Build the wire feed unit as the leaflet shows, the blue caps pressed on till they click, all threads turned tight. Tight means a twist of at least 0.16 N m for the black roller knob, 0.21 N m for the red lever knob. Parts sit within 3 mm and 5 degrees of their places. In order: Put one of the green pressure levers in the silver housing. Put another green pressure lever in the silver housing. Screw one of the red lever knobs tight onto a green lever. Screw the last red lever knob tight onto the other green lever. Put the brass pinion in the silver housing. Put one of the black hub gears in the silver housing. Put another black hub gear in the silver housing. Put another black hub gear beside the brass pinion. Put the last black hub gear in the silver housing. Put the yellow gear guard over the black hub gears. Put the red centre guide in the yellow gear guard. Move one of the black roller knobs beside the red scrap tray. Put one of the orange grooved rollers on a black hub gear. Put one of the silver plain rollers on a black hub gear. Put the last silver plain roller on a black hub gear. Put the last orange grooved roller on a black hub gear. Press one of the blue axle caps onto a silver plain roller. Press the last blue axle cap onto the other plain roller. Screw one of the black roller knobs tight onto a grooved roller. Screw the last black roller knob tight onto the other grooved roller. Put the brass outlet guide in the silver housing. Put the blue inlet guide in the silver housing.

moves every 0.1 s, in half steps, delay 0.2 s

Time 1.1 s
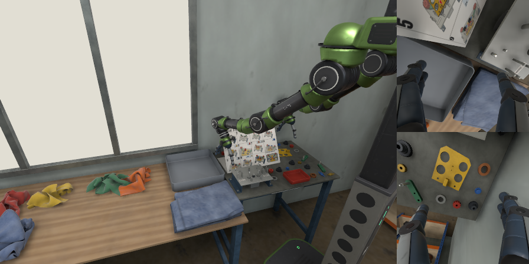C528 R671702624500600500441500581126t500425646i512574647m488574647e687618560 L541702539500600500559500419126t500575645i512426647m488426647e579616488

R501498497 L503498496
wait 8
Rt500501500i500499500m500499500 L499496498
R496498497502494504500t500503501i500498501m500498501 L489494506507500505500
R492500497503488510500t500507503i500495502m500495502 L478492514515498510500
R484506499505476518500t500502501i500498501m500498501 L458486527526496520500
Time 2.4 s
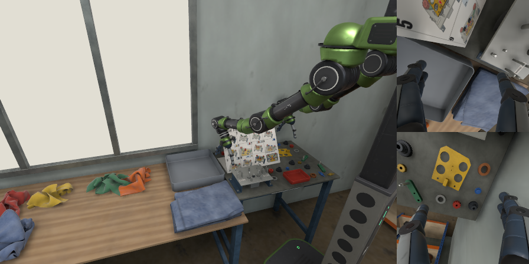C528 R671702624500600500441500581126t500426646i512573647m488573647e687618560 L541702540500600500559500419126t500575645i512426647m488426647e579616488

R476508501506468524500t500509503i500493502m500493502 L440476541535496529500
R471510501507460526500t500500498i500499499m500499499 L422458550546494537500
R470508502508454528500i500499498m500499498 L412438555555494544500
R470508500508450528500t500498497i500500498m500500498 L409418550559494548500
R472506499509448527500t500502499i500498499m500498499 L412404544557494549500
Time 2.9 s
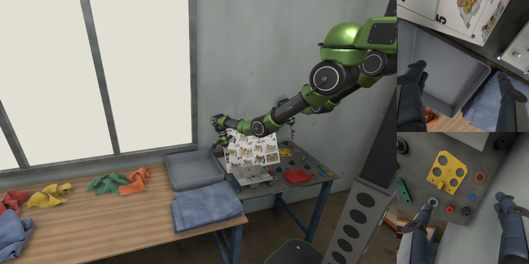C528 R667704625487599502428489569118t500433647i512567648m488567648e688621556 L531698548484597521559526423126t500575645i512426647m488426647e581622481

R476504497509448527500t500504500i500496500m500496500 L423390534555494548500
R478502496510446524500t500505500i500496500m500496500 L430380526554492546500
R481502494511446521500t500504500i500496500m500496500 L439372514551492546500
R483500493512446519500t500504500i500496500m500496500 L449366506550494544500
R485500490511446517500t500504500i500496500m500496500 L458362497546494544500
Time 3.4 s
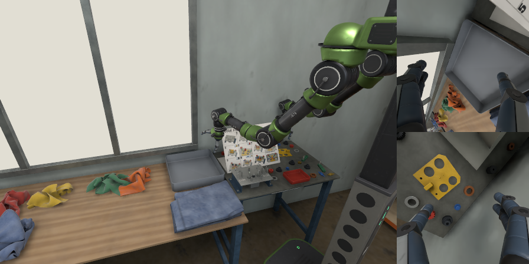C528 R661705625469595500412471538111t500436646i512563647m488563647e690625551 L514678557456573553547569445126t500575645i512426647m488426647e587630470

R488498490513444516500t500504500i500496500m500496500 L467360488545494542500
R492498489514444513500t500504500i500496500m500496500 L475358479542494541500
R494496489513444511500t500504500i500492500m500492500 L483358473541496539500
R498496488514444509500t500504500i500496500m500496500 L490358469538496539500
R499496489514444506500t500508500i500496500m500496500 L497360463537496537500
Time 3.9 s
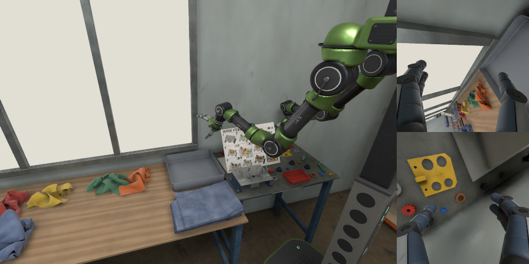C528 R658705624460591494408460500099t500442646i512557647m488557647e691629546 L505650557438538568526592472126t500575645i512426647m488426647e593636461

R503498489516442505500t500504500i500496500m500496500 L504362460536494535500
R506498490515442503500t500504500 L510362454534494534500
R511496492516444501500t500504500i500496500m500496500 L516364449534496534500
R514496493517444498500t500508500i500496500m500496500 L521364446531496533500
R515494494519444497500t500504500i500496500m500496500 L527368440531496533500
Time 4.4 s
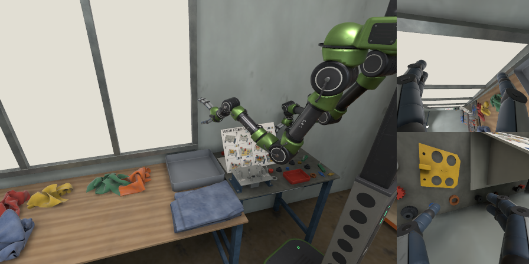C528 R658705621460591486418458461085t500449646i512550647m488550647e693632541 L505621550430505572503600497126t500575645i512426647m488426647e598639454

R517496493518444495500t500504500i500492500m500492500 L532370440530496532500
R519494497519444492500t500504500i500496500m500496500 L536372436530496532500
R521492498519446490500t500504500i500492500m500492500 L540374434530496532500
R523492501520446487500t500504500i500495500m500495500 L545378431527496531500
R524490503522446486500t500505500i500495500m500495500 L549382429527496531500
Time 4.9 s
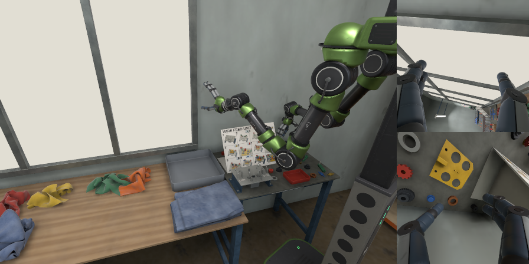C528 R662704621470594483438467429070t500456646i512543647m488543647e695635535 L510595538431475568482597518126t500575645i512426647m488426647e603641447

R527488504521446484500t500505500i500495500m500495500 L551388430527496529500
R528486506523448483500t500505500i500495500m500495500 L551396433526496527500
R529486507522450482500t500505500i500495500m500495500 L548410441521496523500
R528484510522454482500t500505500i500495500m500495500 L543424448517498520500
R523486510520460483500t500505500i500495500m500495500 L535442459513498516500
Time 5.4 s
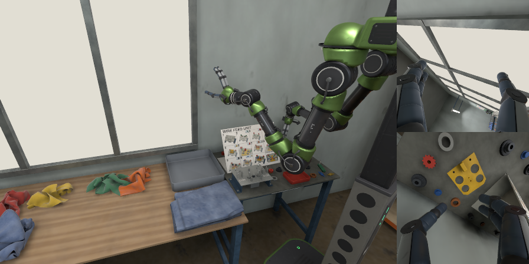C528 R667702622485598489466484407056t500463646i512536647m488536647e697638529 L519572525436451559464587534126t500575645i512426647m488426647e608643442

R519486510517468484500t500506500i500495500m500495500 L526458468511498512500
R514490506512478489500t500508498i500494499m500494499 L519470476
R511492503509484491500t500503500i500498500m500498500 L513480482505500506500
R508494503506490495500i500499500m500499500 L510484485
R505494502 L508486489503500505500
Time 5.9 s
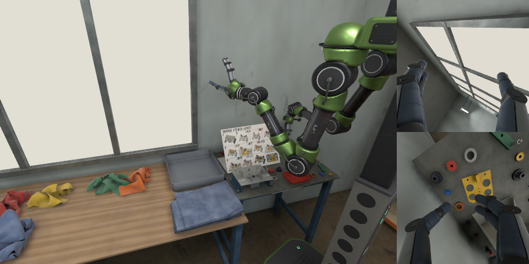C528 R671700624498600498489498401040t500472645i512528647m488528647e698639525 L525562518440441554456580540126t500575645i512426647m488426647e610643440

R503496501502496499500t500499500
L503494494
L503498496
hold
hold
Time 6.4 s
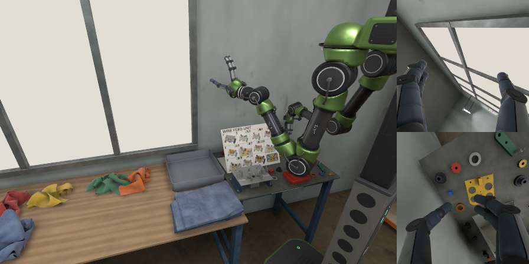C528 R672699624500600500493500400041t500471646i512528647m488528647e698639525 L526560516442438553454579541126t500575645i512426647m488426647e611643440

hold
hold
hold
R501498497
R503496496 L502498495
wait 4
B499501500
B494508500
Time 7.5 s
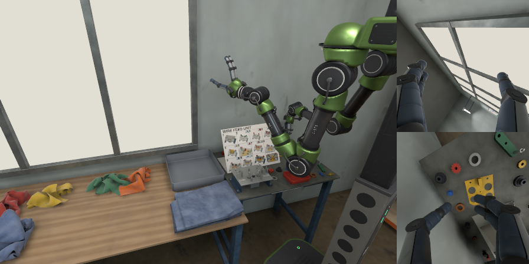C528 R672699624500600500493500400041t500471646i512528647m488528647e698639525 L526560516442438553454579541126t500575645i512426647m488426647e611643440

B486520500
B477532500
B474536500
R496490484 L494498476502500499500 B477532500
B486520500
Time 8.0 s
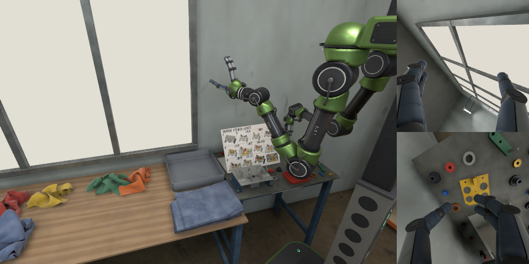C528 R669700615500600499493499400041t500471646i512528647m488528647e694640511 L523560507442438553454579541126t500575645i512426647m488426647e607643426

hold
hold
hold
hold
hold
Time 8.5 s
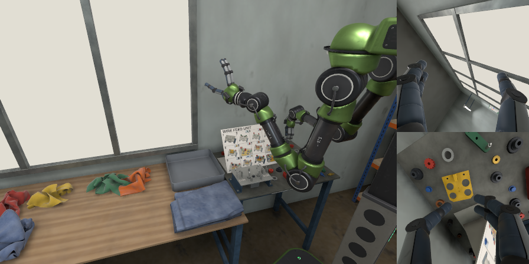C528 R666699605500600500493500400041t500471646i512528647m488528647e692639506 L520559497442438553454579541126t500575645i512426647m488426647e605643421

hold
hold
hold
hold
hold
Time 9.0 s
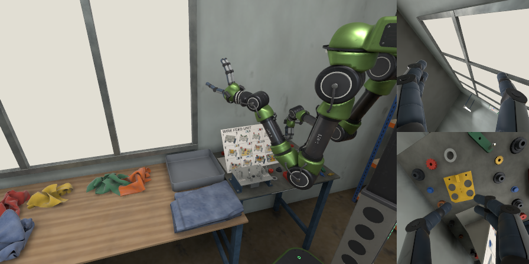C528 R666698604500600500493500400041t500471646i512528647m488528647e692639506 L520559495441438553454579541126t500575645i512426647m488426647e605643421

hold
hold
hold
R509480486500506500500
R519470476500518500500t500501500i500499500m500499500
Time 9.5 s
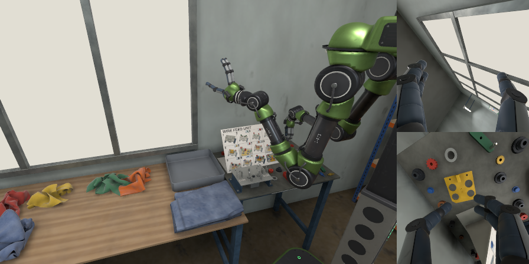C528 R666699606500600500493500400041t500471646i512528647m488528647e692639506 L520559498442438553454579541126t500575645i512426647m488426647e605643421

R548472450500542500500t500504499i500497499m500497499
R576484422498566501500t500502500i500498500m500498500
R600496398498584501500t500504499i500497499m500497499
R611502385498594501500t500501500i500499500m500499500 L503498496
R615508379497598499500t500503500i500498500m500498500
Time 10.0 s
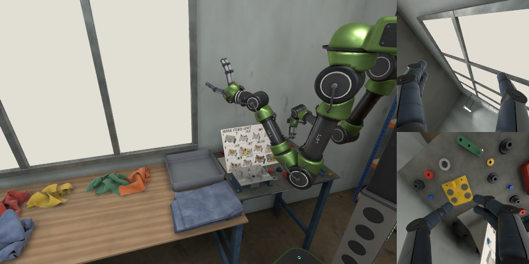C528 R674695597499600500470499405036t500473645i512526646m488526646e696642496 L520560497442438553454579541126t500575645i512426647m488426647e605643421

R617510378497600499500t500500501
R615512379497602499500t500503500i500497500m500497500
R615512379498600501500t500501500i500499500m500499500
R610510383498596501500t500503499i500498500m500498500
R605510391498590501500t500501500i500501500m500501500
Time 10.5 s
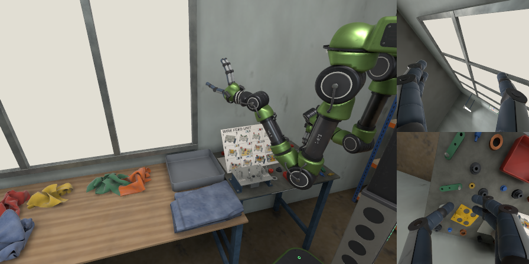C528 R695697573498600500417498444031t500476645i512523646m488523646e701643478 L520559497442438553454579541126t500575645i512426647m488426647e605643421

R588508409498576501500t500499500i500500501m500500501
R568506428497560499500
R547506448497542499500
R532504465497528499500
R518502479
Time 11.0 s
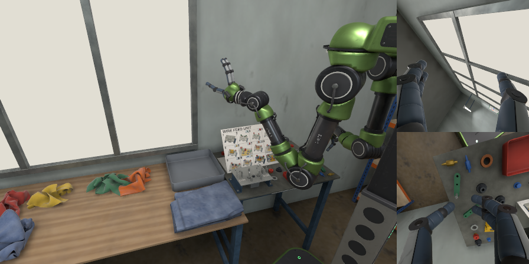C528 R713699554496600501400496495031t500476645i512523647m488523647e701642466 L520559497442438553454579541126t500575645i512426647m488426647e605643421

R510500488500508500500
hold
hold
hold
hold
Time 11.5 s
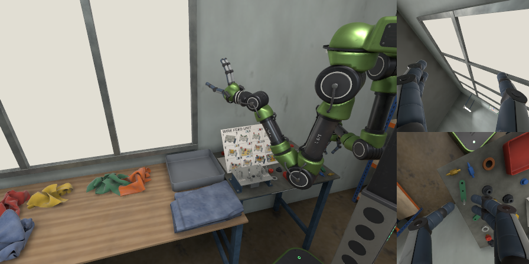C528 R716699551497600501400497504031t500476645i512523647m488523647e701642465 L520559497442438553454579541126t500575645i512426647m488426647e605643421

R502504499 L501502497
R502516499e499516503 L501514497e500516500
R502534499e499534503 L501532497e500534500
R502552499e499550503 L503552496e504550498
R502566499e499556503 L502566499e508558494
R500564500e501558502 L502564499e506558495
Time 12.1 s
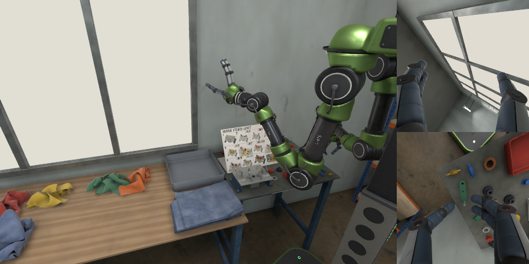C528 R716703551497600501400497504031t500476645i512523647m488523647e701646465 L520563497442438553454579541126t500575645i512426647m488426647e605647421

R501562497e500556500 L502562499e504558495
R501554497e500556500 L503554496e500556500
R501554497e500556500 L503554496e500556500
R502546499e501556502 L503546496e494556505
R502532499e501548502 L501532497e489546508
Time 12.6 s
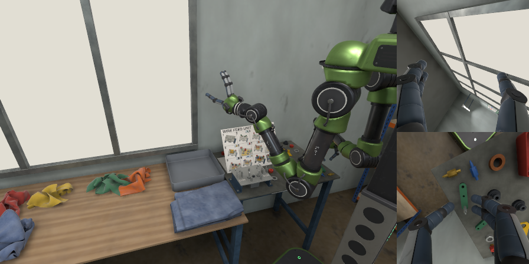C528 R716715551497600501400497504031t500476645i512523647m488523647e701657465 L520575497442438553454579541126t500575645i512426647m488426647e606658420

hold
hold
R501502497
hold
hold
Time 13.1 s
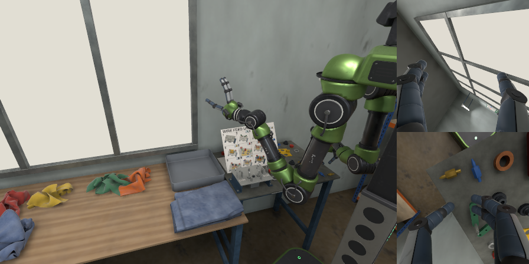C528 R716720551497600501400497504031t500476645i512523647m488523647e701663465 L520580497442438553454579541126t500575645i512426647m488426647e604664421

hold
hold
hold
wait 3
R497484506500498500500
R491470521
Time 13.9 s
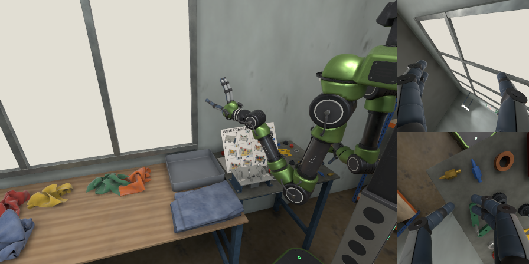C528 R716720551497600501400497504031t500476645i512523647m488523647e701663465 L520580497442438553454579541126t500575645i512426647m488426647e605664421

R477468551498492501500
R466480577498488501500
R463498580498488501500
R468514569500490500500
R479524542
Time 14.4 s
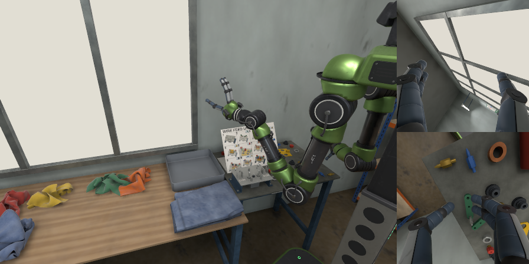C528 R711716561496600500400496499031t500476645i512523647m488523647e701664475 L520580497442438553454579541126t500575645i512426647m488426647e604664421

R491524521500496500500
R498518505
hold
hold
hold
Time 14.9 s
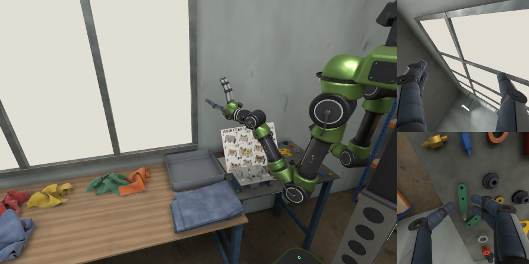C528 R709720566497600499400497496031t500476645i512523647m488523647e701664480 L520580497442438553454579541126t500575645i512426647m488426647e605664421

R499500498
hold
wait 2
R501516497
R502536499503500501500
R501552497
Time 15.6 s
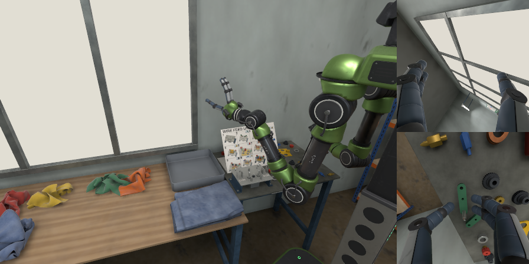C528 R709721566497600499400497496031t500476645i512523647m488523647e701664480 L520580497442438553454579541126t500575645i512426647m488426647e605664421

R501554497
R501546497
R502536499
hold
hold
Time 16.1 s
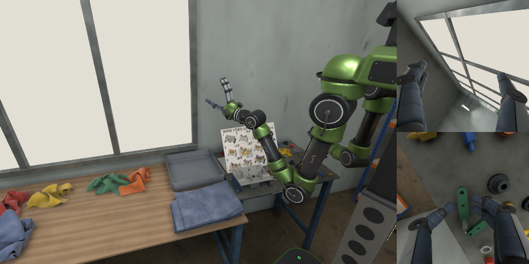C528 R709731566496600500400496496031t500476645i512523647m488523647e701664480 L520580497442438553454579541126t500575645i512426647m488426647e605664421

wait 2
R501500497
R501502497
R499504498
R499506498
R500508500
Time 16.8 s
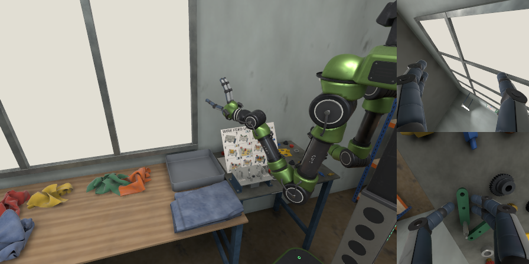C528 R709732566496600500400496496031t500476645i512523647m488523647e701664480 L520580497442438553454579541126t500575645i512426647m488426647e605664421

R502508499
R502508499
R501506497
R499506498
R499508498
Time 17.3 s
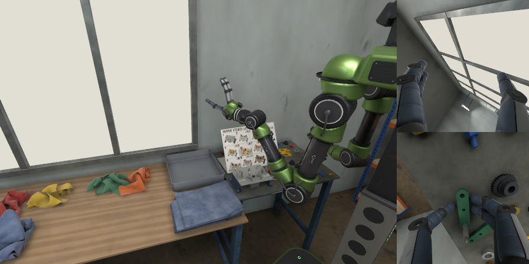C528 R709734566496600500400496496031t500476645i512523647m488523647e701664480 L520580497442438553454579541126t500575645i512426647m488426647e605664421

R502498499t500500501
R501498497
hold
hold
hold
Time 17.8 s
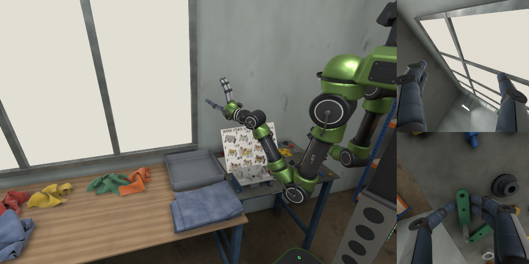C528 R709734566497600500400497496031t500476646i512523647m488523647e701664480 L520580497442438553454579541126t500575645i512426647m488426647e605664421

hold
R499502498
Rt500505500i500495500m500495500
Rt500506500i500494500m500494500
R500504500500502500500i500494500m500494500
Rt500506500i500494500m500494500
R502502499500500500500t500503499i500497499m500497499
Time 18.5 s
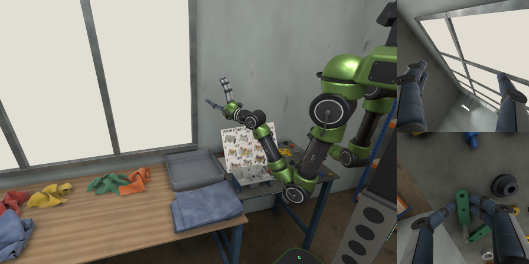C528 R709734566497600500400497497021t500480646i512518647m488518647e701664480 L520580497442438553454579541126t500575645i512426647m488426647e605664421

Rt500507498i500495498m500495498
Rt500511495i500492496m500492496
hold
R499502498t500511496i500491497m500491497
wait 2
R501496497
R501490497
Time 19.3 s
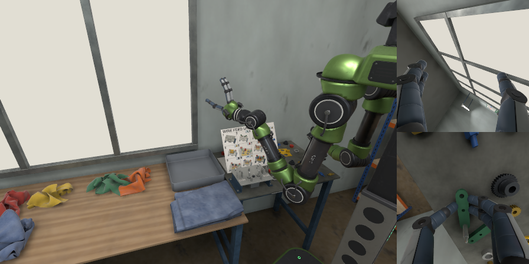C528 R709734566497600500400497497017t500482645i512517646m488517646e701664481 L520580497442438553454579541126t500575645i512426647m488426647e605664421

R501468497
R497442499
R478408493500508500500
R453388484501518502500
R412402469508530507500
R373430456517540516500
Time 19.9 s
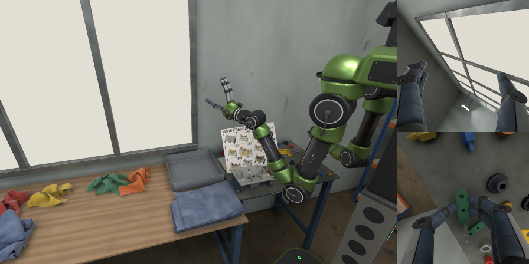C528 R707724566497600500400497498017t500482645i512516646m488517647e701664479 L520580497442438553454579541126t500575645i512426647m488426647e605664421

R348460447528544528500
R338478440534548539500
R334486438532554549500
R334488438527564556500
R332488439515576560500
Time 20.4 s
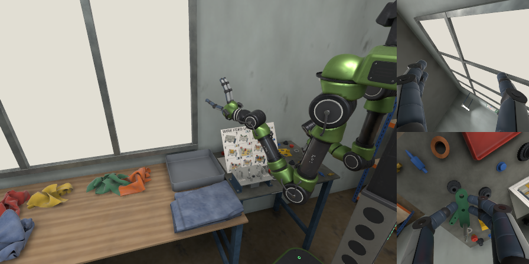C528 R681713559485597519405481523017t500482645i512516646m488517647e705664471 L520580497442438553454579541126t500575645i512426647m488426647e605664421

R332488442502586560500
R330488442488594554500
R330488442472598546500
R330488442460598535500
R328488443451594523500
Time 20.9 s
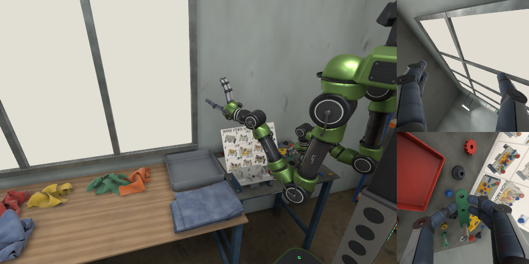C528 R647710549469586541442449564017t500482645i512516646m488517647e707664472 L520580497442438553454579541126t500575645i512426647m488426647e604664421

R326486444444584509500
R325484445442576497500
R325484445443562482500
R325484445447552472500
R327484446456544471500
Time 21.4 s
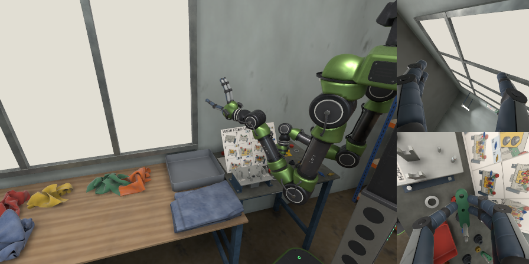C528 R613708540481594528497471596017t500482645i512516646m488517647e687663490 L520580497441438553454579541126t500575645i512426647m488426647e605664421

R333482448467544476500
R337484448482550487500
R346486447491556496500
R370498455497554499500
R400512464498544501500
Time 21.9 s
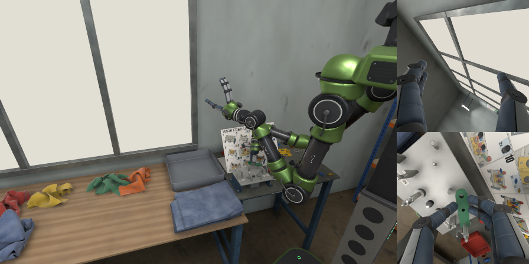C528 R579706530502600506526493596017t500482645i512516646m488517647e657651503 L519581497441439553454579541126t500575645i512426647m488426647e605664421

R440524480499528503500
R469528489
R489520497
R497510499501502502500
hold
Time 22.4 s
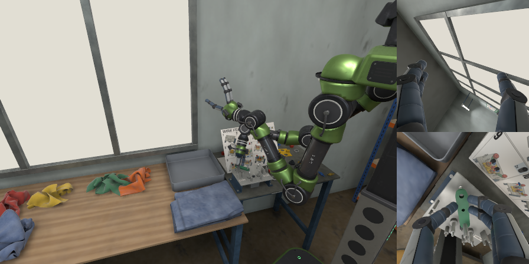C528 R563710525503600505548494588017t500482645i512516646m488517647e649645503 L519581497441438553454579541126t500575645i512426647m488426647e605664421

hold
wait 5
R504498500
hold
hold
hold
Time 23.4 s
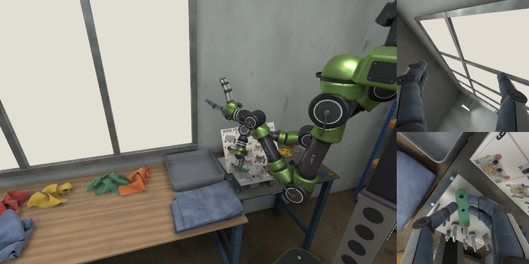C528 R563711525503600505548494587017t500482645i512516646m488517647e649645503 L520580497442438553454579541126t500575645i512426647m488426647e605664421

hold
R502498504498502496500
R500500504495502494500
R500500504495502494500
R502502504
R503504501
R503506501
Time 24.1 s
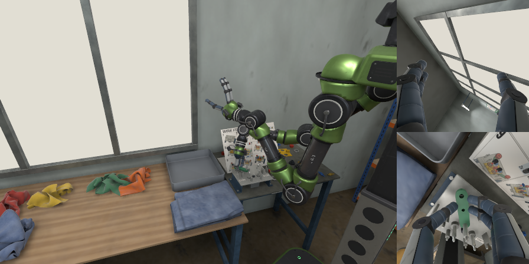C528 R562711526506600503549495587017t500482645i512516646m488517647e646643504 L520581497441438553454579541126t500575645i512426647m488426647e605664421

R504510500
R503512501
R503512501
R502512499
R504512498
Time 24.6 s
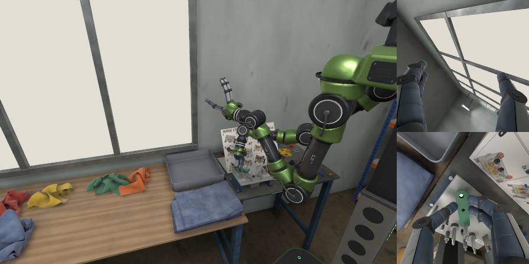C528 R562713526506600503549495587017t500482645i512516646m488517647e646642505 L520580497442438553454579541126t500575645i512426647m488426647e605664421

R504512498
R504512500
R503510501
hold
hold
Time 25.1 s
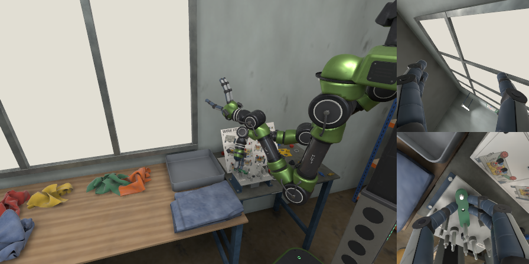C528 R562716526506600503549495587017t500482645i512516646m488517647e645642505 L520581497442438553454579541126t500575645i512426647m488426647e605664421

hold
R504500498
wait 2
Rt500505499i500496499m500495499
Rt500499500i500499500m500499500
Rt500498500i500501500m500501500
R504498500t500497500i500503500m500503500
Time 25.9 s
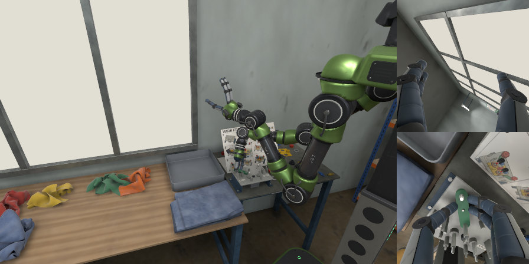C528 R562716526506600502549495587018t500482645i512517647m488517647e645642505 L520580497442438553454579541126t500575645i512426647m488426647e605664421

R511484503500502500500t500496500i500504500m500504500
R521468509500506500500t500494500i500506499m500505499
R551450525500516500500i500504500
R586442539500528500500t500498501i500503500m500503500
R619440555500538500500
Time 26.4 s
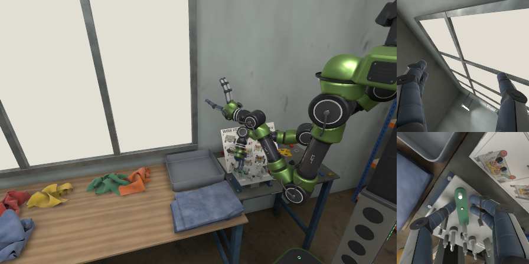C528 R564714527506600502551495586029t500476645i512522646m488522647e649645505 L519581497442438553454579541126t500575645i512426647m488426647e605664421

R642442563500544500500
R652444570500548500500
R657446571500550500500
R658448573500552500500
R658452573502552499500t500499500
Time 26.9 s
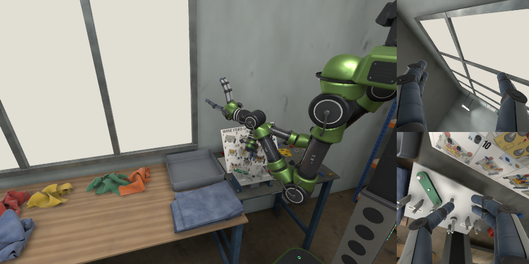C528 R588702537505600501571496570032t500475646i512524647m488524647e671657501 L520580497442438553454579541126t500575645i512426647m488426647e605664421

R661460574502554499500
R662470576502554499500i500501500
R663482575502554499500
R663492575502554499500
R663504575502554499500
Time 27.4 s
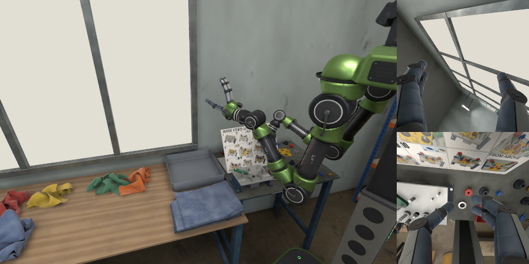C528 R619694551504600499592496540033t500474646i512524647m488524647e688662495 L520580497442438553454579541126t500575645i512426647m488426647e605664421

R663516575502554499500
R662528576502552499500
R661538574502552499500m500501500
R658546573502552499500
R655554572504552498500
